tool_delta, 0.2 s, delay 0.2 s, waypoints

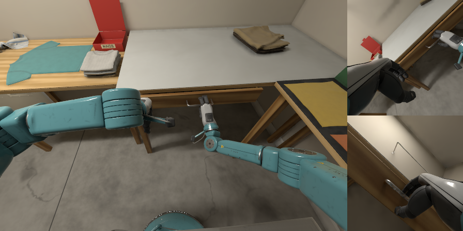R 139 530 488, -8 40 91, -4 -91 40, 41, tips 15 19 124, 21 75 125, 4 74 125. L -86 391 271, 0 100 0, 9 0 -100, 41, tips 15 -19 124, 21 -75 125, 4 -75 125. Base. Head -5 52. Camera 1288, 0 79 62, 100 0 0

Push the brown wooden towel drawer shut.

R500503507500500500502t500500501i500503501m500500500 L500500500498500500501t500500500i500500500m500499500 B500499500
